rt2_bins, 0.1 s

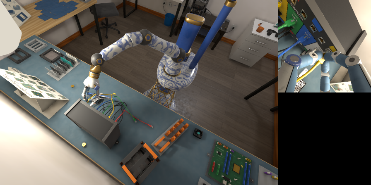R 694 -380 239, 70 3 -71, 30 -92 25, 7, tips 0 -13 146, 6 4 143, -12 8 146. Base. Camera 910 26 953, -49 -18 -85, -44 89 7

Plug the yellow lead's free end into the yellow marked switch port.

0 129 128 128 128 128 128 255 128 128 128 128 128 128 128 128 128 128 128 128
